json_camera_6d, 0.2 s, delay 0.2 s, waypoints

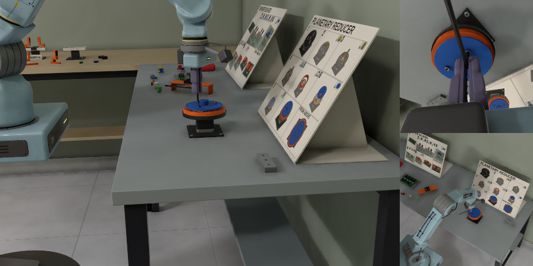R -8 -111 1192, 2 96 29, 46 -27 85, 3. Camera 349, -2 -96 -29
{"arm": {"position": [-0.008, -0.111, 1.192], "rotation": [-0.890, -0.113, 0.443, 0.456, -0.272, 0.847], "gripper": 0.003}}

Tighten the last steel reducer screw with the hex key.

{"arm": {"position": [-0.009, -0.111, 1.194], "rotation": [-0.436, -0.253, 0.864, 0.900, -0.150, 0.410], "gripper": 0.000}}
